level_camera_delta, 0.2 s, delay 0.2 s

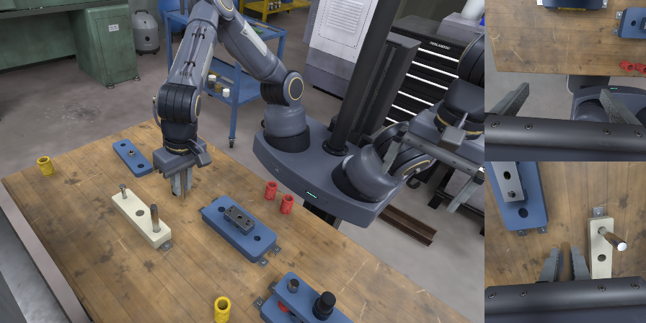R -96 520 506, -1 100 -1, -71 -1 -70, 19. L 346 346 380, 0 100 0, -70 0 71, 110. Base. Camera 636, 6 64 76, 100 -9 0

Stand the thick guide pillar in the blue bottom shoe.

R591510515500500500481 L500500500
